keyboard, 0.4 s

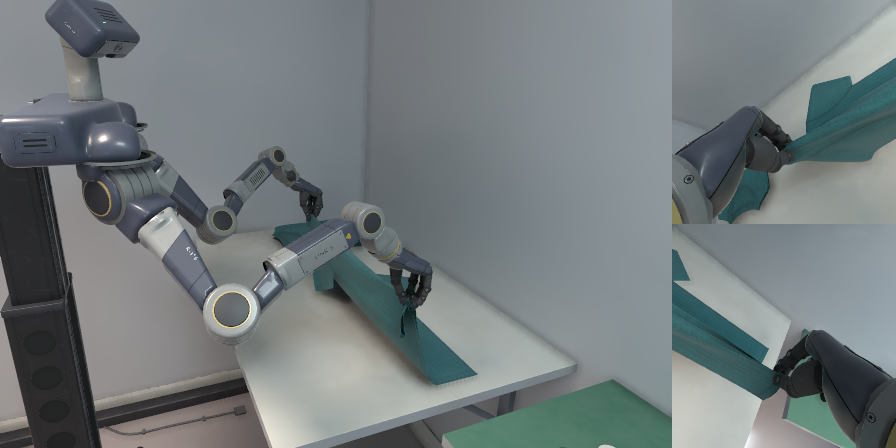R 166 489 932, 6 100 3, 92 -7 38, 1, tips 16 35 125, 22 50 125, 7 52 126, -12 47 122, -27 48 110. L -72 489 1500, 6 100 3, -92 7 -39, 1, tips 16 -36 125, 22 -52 126, 5 -52 126, -13 -47 122, -27 -49 110. Base. Camera 1524, 0 32 95, 100 -1 0

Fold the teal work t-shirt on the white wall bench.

R> a27 f28 s11 i1 l3 x1 L> a27 f29 s12 i1 l3 x1
